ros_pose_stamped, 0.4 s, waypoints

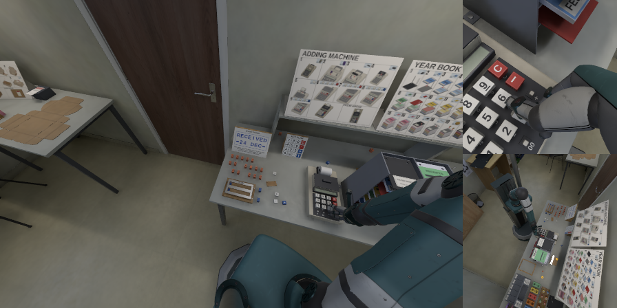R 470 -34 57, 2 54 -84, 38 -78 -49, 0, tips 54 47 116, 21 48 122, 5 37 105. Base. Camera -2 218 850, 46 36 -81, 62 -79 0
pose: {position: {x: 0.4704, y: -0.0343, z: 0.0571}, orientation: {x: -0.942, y: -0.183, z: -0.065, w: 0.272}}
gripper: {position: 0.0000}
thumb: {thumb_x: 0.0541, thumb_y: 0.0474, thumb_z: 0.1159}
index: {index_x: 0.0210, index_y: 0.0480, index_z: 0.1219}
middle: {middle_x: 0.0054, middle_y: 0.0374, middle_z: 0.1049}
base: {forward: 0.0000, left: 0.0000, turn_left: 0.000}

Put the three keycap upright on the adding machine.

pose: {position: {x: 0.4704, y: -0.0343, z: 0.0531}, orientation: {x: -0.942, y: -0.186, z: -0.064, w: 0.271}}
thumb: {thumb_x: 0.0526, thumb_y: 0.0480, thumb_z: 0.1164}
index: {index_x: 0.0207, index_y: 0.0480, index_z: 0.1218}
middle: {middle_x: 0.0054, middle_y: 0.0377, middle_z: 0.1047}
base: {forward: -0.0005, left: 0.0000, turn_left: -0.001}
